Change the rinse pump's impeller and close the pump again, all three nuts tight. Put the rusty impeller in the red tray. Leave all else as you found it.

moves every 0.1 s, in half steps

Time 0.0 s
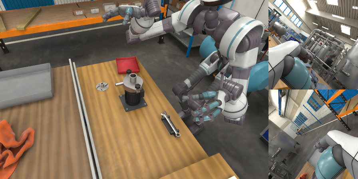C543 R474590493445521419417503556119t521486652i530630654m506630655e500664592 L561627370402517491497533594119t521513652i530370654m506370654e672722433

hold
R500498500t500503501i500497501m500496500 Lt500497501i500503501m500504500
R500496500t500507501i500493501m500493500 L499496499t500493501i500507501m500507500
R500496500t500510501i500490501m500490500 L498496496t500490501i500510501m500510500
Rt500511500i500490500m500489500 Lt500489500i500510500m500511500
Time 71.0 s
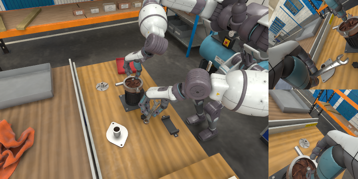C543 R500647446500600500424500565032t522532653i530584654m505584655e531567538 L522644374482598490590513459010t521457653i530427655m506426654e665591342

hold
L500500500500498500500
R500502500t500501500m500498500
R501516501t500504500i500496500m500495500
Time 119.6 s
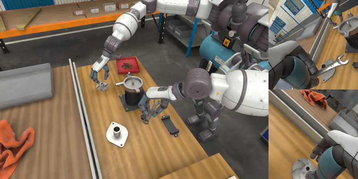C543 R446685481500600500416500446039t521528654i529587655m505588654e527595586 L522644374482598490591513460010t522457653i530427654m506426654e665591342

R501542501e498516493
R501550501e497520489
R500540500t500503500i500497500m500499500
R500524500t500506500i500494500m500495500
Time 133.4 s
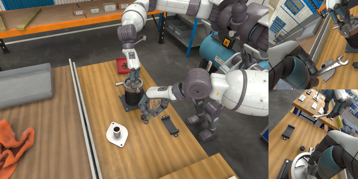C543 R501653446500600501517501401003t522545652i530567654m505570654e526589577 L522644374482598490591513460010t521457653i529427654m506426654e665591342

hold
hold
R500504503
R499504504
hold
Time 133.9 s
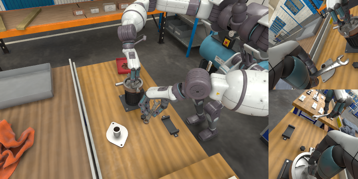C543 R501653447500600501517501401003t522545652i530567654m505570654e526589578 L522644374482598490591513460010t521457653i529427654m506426654e665591342

R500506503
hold
Rt500514496
Ri500493498
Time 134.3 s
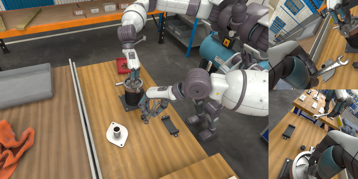C543 R501654447500600501517501401003t522544653i530566654m505570654e526589578 L522644374482598490591513460010t521457653i529427654m506426654e665591342

hold
R501502499t500511496i500495498m501496498
Rt500504499i499498499m500499500
R501502499500498500500t500499500i499501500m500501500
hold
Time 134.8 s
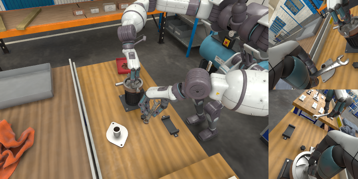C543 R501654447500600501517501401005t521543653i530566654m505570654e526589578 L522644374482598490591513460010t521457653i529427654m506426654e665591342

Ri500501500m500501500
Rt500500499i500502500m500501500
Rt500498500i500504500m500503500
Rt500494500i500511500m500508500
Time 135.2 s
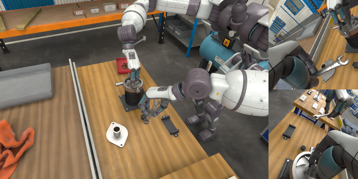C543 R502654447500600501517501402010t521541653i530569654m505573654e526590578 L522644374482598490591513460010t521457653i529427654m506426654e665591342

Rt501490500i500514500m500511500
Rt500494500i500510500m500507500
Rt500498500i500505501
Ri500501501
hold
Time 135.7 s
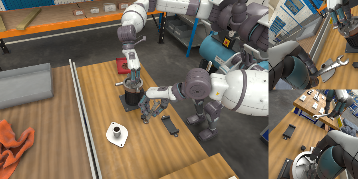C543 R501654447500600501517501402027t521534653i530582655m505582654e526590578 L522644374482598490591513460010t521457653i529427654m506426654e665591342

R499500501t500503500i500499500m500499501
R496498502500512500500t500501500m500501501
R495498503500520500500t500504499i500497499m501499500e503476508
R497496503500514500500t500501500i500498500m500498500
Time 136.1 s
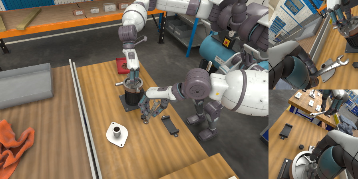C543 R501654447500600501509501400023t521537653i530580654m506581655e526588579 L522644374482598490591513460010t521457653i529427654m506426654e665591342

Rt500504500i500496500m500495500
Rm500495500
Rt500503500i500495500m500495500
Rt500503500i500495500m500495500
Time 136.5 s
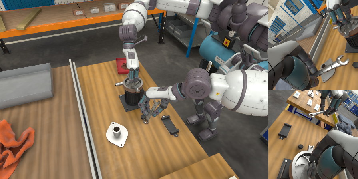C543 R501654447500600501508501400015t522540653i530575655m506575655e527586579 L522644374482598490591513460010t521457653i529427654m506426654e665592342

R500500500t500503500i500495500m500495500
Rt500503500i501500500m500494500
Rt500503501i500501500m500494500
R499502501t500503501m500494500
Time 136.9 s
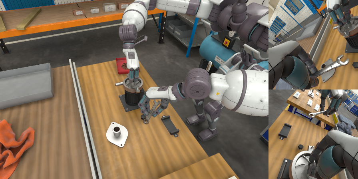C543 R501654447500600501508501400008t522543654i530575655m506569655e527586579 L522644374482598490591513460010t521457653i529427654m506426654e665592342

R499502501500504500500t500505500m500499500
R500502500500524500500t500504498i500496499m500498499
R501500499500548500500t500509497i500492498m500497498
R501500499499560501500t501511496i500490497m501496498
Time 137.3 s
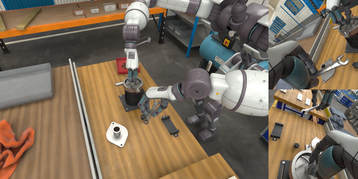C543 R501654447501600501485501401005t521545653i530574655m505567654e527583580 L522644374482598490591513460010t521457653i529427654m506426654e665592342

R501500499500560503500t501513496i499490497m501496498e511434499
R501500499500560503500t502515495i499490496e508450494
R501498499499560501500i499489496m500496498
R501498499499564501500
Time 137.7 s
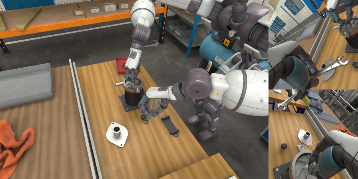C543 R501655447501600500445501417004t521545653i530573654m506567654e529573579 L522644374482598490591513460010t521457653i529427654m506426654e665591342

R500498497500568500500e501474466
R500498497501574501500
R500498497500582503500e498480436
R498500496500590503500 Lt502482494m500504499
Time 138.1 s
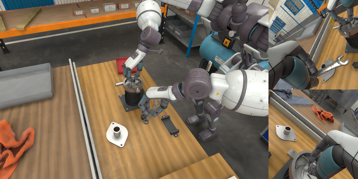C543 R501655446502600499409501459004t522545653i530573654m506566654e529569571 L522644374482598490591513460010t521457653i529427654m506426654e665591342

R498500496500592503500e499484408
R497500497501594501500
R497498497501594501500e505492399
R494500497503592500500
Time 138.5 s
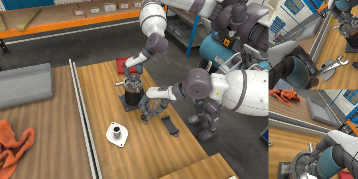C543 R501655446501600497403502524003t522545653i530572654m506566654e529567553 L522644374482598490591513460010t521457653i529427655m506426655e665591342

R494500497504592501500e508510402
R496498499504580501500
R499494499503546500500t502516495i500493498
R497492500
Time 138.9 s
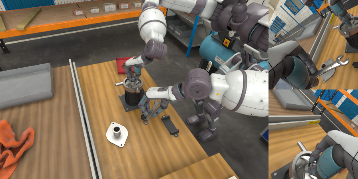C543 R500655446501600498423501564003t521545653i530571654m506566654e530570538 L522644374482598490591513460010t521457653i529427655m506426655e665591342

hold
hold
hold
R490494491503484500500t501514496i499494498m500497499
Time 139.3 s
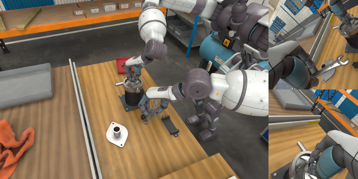C543 R500655446501600499423501563003t521545653i530570654m505566654e530570538 L522644374482598490591513460010t521457653i529427655m506426655e665591342

R479494484503468500500t501506498i500498499m500499499e502488510
R468494493501460501500t501500500i500502501m500499500e500484527
R462496503500458500500t502501500m501498499e497488543
R465502512500458497500t501503499i500504501m501499499
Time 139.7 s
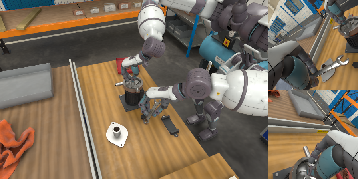C543 R496654445499600501410499543007t523541654i530570654m505567654e530567542 L522644374482598490591513460010t521457653i529427655m506426655e665591342

R475502518500458497500t499502499m500502500
R488500522499458499500t498499499i500503500m500503500
R498500520499460499500t496494499i500507500m500508500e497496557
R509500514499460499500t498491500m500510500e500492554
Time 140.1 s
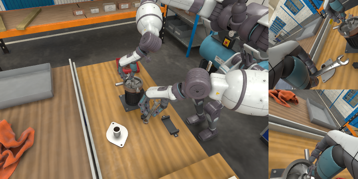C543 R492654449500600500401500512011t522543652i530576654m506572654e529567554 L522644374482598490591513460010t521457653i529427655m506426655e664591342

R516502509500458500500t498491500
R523504502500458497500t498490501i500501500
R527502494500458497500t499489502
R525502485500458497500t501491502
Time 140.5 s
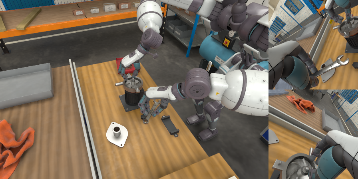C543 R496654449499600501402500481023t518535652i530578654m505578654e529567563 L522644374482598490591513460010t521457653i529427655m506426655e665591342

R520502478499460499500t503494502e501500517
R511502472499460499500e501500511
R501500472499460499500t502503500
R493500475500460497500t501506499
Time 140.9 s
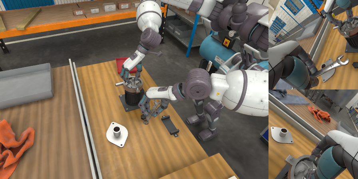C543 R498654443500600501411500453028t521530654i530578654m505578654e529568566 L522644374482598490591513460010t521457653i529427655m506426655e665591342

R486500479499460499500t501508499
R481500488499460499500t500511499
R476500497500460500500t498511498e498514523
R478500507500460500500t495510498e500510524 Lt503483495m500505498
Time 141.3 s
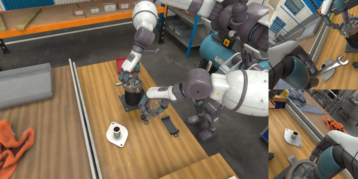C543 R496654440500600501429500430021t530537654i530578654m505578654e528571568 L522644374482598490591513460010t521457653i529427655m506426655e665591342

R481502515499460499500t491507498e500512530
R489502525499460499500t488504499
R501500525499460499500t490498500
R515500519500460497500t495495501
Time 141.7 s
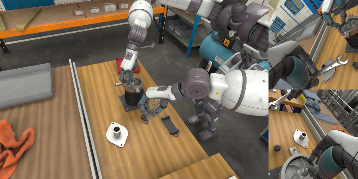C543 R495654444499600500451500413014t518544652i530578654m505578654e528574575 L522644374482598490591513460010t521457653i529427655m505426654e664591342

R522498512500460497500t500495501
R527500503501460499500t504495501
R528502496500460500500t506495501
R528500487499460499500t506497501e494528495
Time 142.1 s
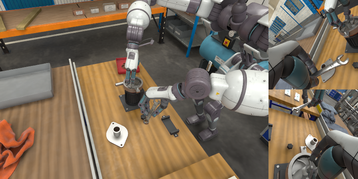C543 R500654445499600500479500402023t517534653i530578654m505578654e528579579 L522644374482598490591513460010t521457653i529427655m505426654e665591342

R523502483500462497500t507501501e494528486
R515500486500476497500t506504500
Rt504507499
R500500497500498500500t502508499
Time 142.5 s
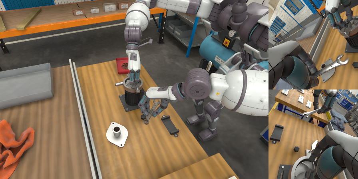C543 R503654443500600500493500400025t524533654i530578654m505578654e527583577 L522644374482598490591513460010t521457653i529427655m505426654e665591342

Rt500508499
hold
Rt498507498
R500500492501492499500t497506498
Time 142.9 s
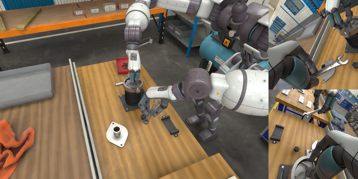C543 R503654443500600500494500400020t526537654i530578654m505578654e527583577 L522644374482598490591513460010t521457653i529427655m505426654e665591342

R501500484501478499500t496506498
R497500479500466500500t495505498
R489502482500460500500t494503499
R485502489500458500500t492500500
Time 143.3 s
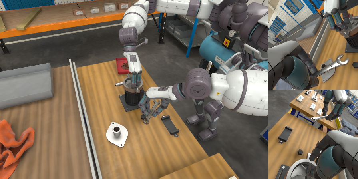C543 R503654439500600499519499402014t524544652i530578654m505578654e525590572 L522644374482598490591513460010t521457653i529427655m505426654e665591342

R480502498501460499500t492498500e495530466
R484502509501460499500t495495501e495522466
R488502516501460499500t498494501
R496500523501464501500t500494501
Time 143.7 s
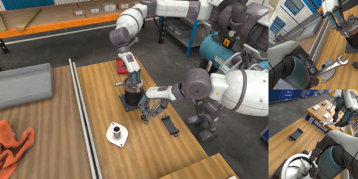C543 R499654441500600499547499411017t517540652i530578654m505578654e525596566 L522644374482598490591513460010t521457653i529427655m505426654e665591342

R503502524501474501500t502494501
R510498522500484500500t503496501
R515500516t504498501
R520500510t504500501
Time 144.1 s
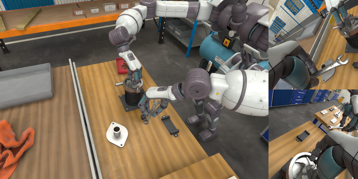C543 R502654445500600499555500417024t519534654i530578654m505578654e525598567 L522644374482598490591513460010t521457653i529427655m505426654e665591342

R523500502t504502500
R521500495t503504500e500490503
R519500485
R512500478t502507499 Lt501483494
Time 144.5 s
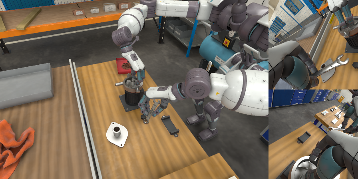C543 R505654444500600500555500416027t524531655i530578654m505578654e525597568 L522644374482598490591513460010t521457653i529427655m505426654e664592342

R503500473t500509498
R493500475t497511498
R485500478t494512498
R477500484t490509498
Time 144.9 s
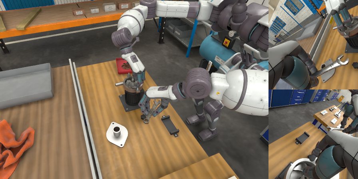C543 R505654441500600500554500416020t534538654i530578654m505578654e525597564 L522643374482598490591513460010t521457653i529427655m505426654e665591342

R471500493t488508498
R465500503t486502499
R463502518t488495500
R475504531t491492501e501498517
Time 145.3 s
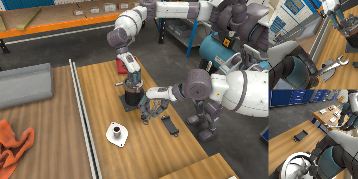C543 R499654442500600500555500416013t518545651i530578654m505578654e524598563 L522644374482598490591513460010t521457653i529427655m505426654e665592342

R501504544t496492501e502494540
R515494537t503494502
R512478519t506496501
R501472501t505498501
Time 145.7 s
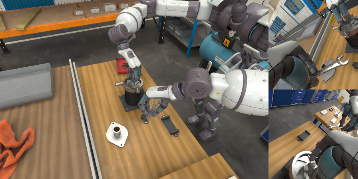C543 R500652448499600499555500416020t520538653i530578654m505578654e525597570 L522644374482598490591513460010t521457653i529427655m505426654e665591342

R500486497
hold
hold
hold
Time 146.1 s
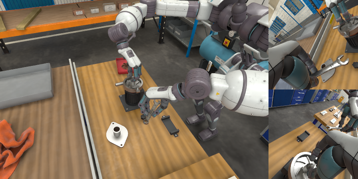C543 R500651448500600499555500417021t521537653i530578654m505578654e525596570 L522644374482598490591513460010t521457653i529427655m505426654e665591342

hold
R501510499
R503522497
R501522499
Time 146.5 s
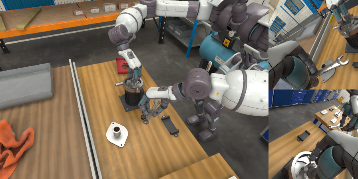C543 R501654447500600500555500417021t521537653i530578654m505578654e525597570 L522644374482598490591513460010t521457653i529427655m505426654e665591342

R503510500
R517500499
R534496495e500490506
R530496481e500488492
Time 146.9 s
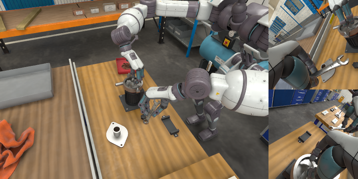C543 R505654447500600500555500416021t521537653i530578654m505578654e525597570 L522644374482598490591513460010t521457653i529427655m505426654e665591342

R515496468
R504500466
R496502472t497503499
R485502478t494504499
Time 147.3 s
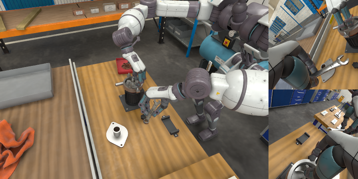C543 R506654441500600500555500416023t530535654i530578654m505578654e525597566 L522644374482598490591513460010t521457653i529427655m505426654e665591342

R478502483t490504499
R473502492
R470502500t486498500
R478504512t492495500
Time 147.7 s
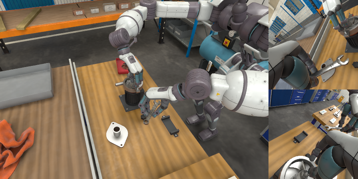C543 R502654439500600500555500416015t519542652i530578654m505578654e524598562 L522644374482598490591513460010t521457653i529427655m505426654e665591342

R484500521t496495501
R494498524t503497501e499494516
R504498522t505499501
R511500518t506500500
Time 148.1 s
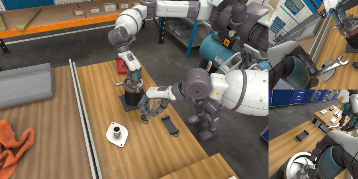C543 R500654444500600499555500416021t517537653i530578654m505578654e525597566 L522644374482598490591513460010t521457653i529427655m505426654e665591342

R518502513t506501500
R523502504
R524500497t506504500
R522498488t504506499
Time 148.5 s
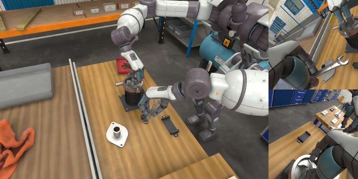C543 R504654445500600500555500416024t523533654i530578654m505578654e525597569 L522644374482598490591513460010t521457653i529427655m505426654e665591342

R516498479t502507499
R507500474t500507498
R499500475t497507498e499494477
R486500479t495505499
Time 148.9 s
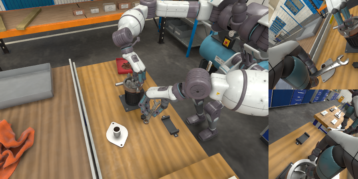C543 R506654441500600500555500416016t528541652i530578654m505578654e525597565 L522644374482598490591513460010t521457653i529427655m505426654e665591342

R479500484t493501500
R476500494t493498500 Lt502484495m501505498
R476502506t495496501
R473500516t497494501
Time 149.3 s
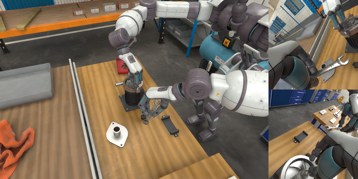C543 R501654440500600500555500417015t519543652i530578654m505578654e524597562 L522644374482598490591513460010t521457653i529427654m506426654e665591342

R473500524t499493502
R490502534t501495501
R512502540t502498501e502494542
R516488527
